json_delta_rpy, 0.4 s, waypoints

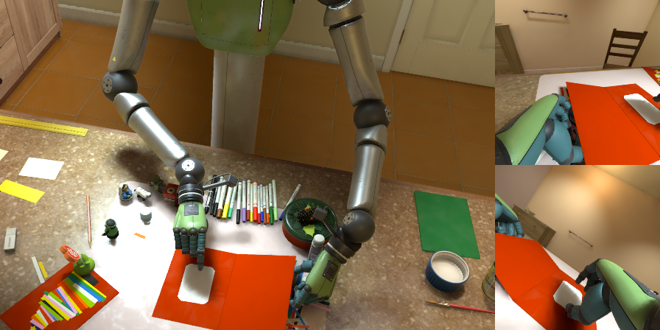R 608 38 786, 58 23 -78, 77 16 62, 26, tips 15 19 125, 15 75 126, 6 44 74, -10 40 66, -21 39 60. L 626 247 764, 2 -64 -77, -100 -5 1, 18, tips 17 -24 106, 17 -70 107, 6 -44 75, -10 -40 66, -21 -39 60. Camera 1286 199 1806, -70 -8 -71, -18 98 8

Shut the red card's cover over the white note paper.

{"right": {"position": {"x": -0.2, "y": 0.2, "z": 1.5}, "rotation": {"roll": -0.9, "pitch": 2.4, "yaw": 0.0}, "thumb": {"thumb_x": 0.2, "thumb_y": 0.5, "thumb_z": 0.2}, "index": {"index_x": 0.0, "index_y": 0.1, "index_z": 0.0}, "middle": {"middle_x": 0.0, "middle_y": 0.0, "middle_z": -0.3}, "ring": {"ring_x": 0.0, "ring_y": 0.0, "ring_z": -0.3}, "little": {"little_x": 0.2, "little_y": 0.1, "little_z": 0.2}}, "left": {"thumb": {"thumb_x": 0.9, "thumb_y": 0.0, "thumb_z": -0.2}, "index": {"index_x": -0.2, "index_y": 0.2, "index_z": -0.1}, "middle": {"middle_x": 0.0, "middle_y": 0.0, "middle_z": 0.7}, "ring": {"ring_x": -0.1, "ring_y": -0.1, "ring_z": 0.1}, "little": {"little_x": 0.8, "little_y": -0.1, "little_z": 0.1}}}
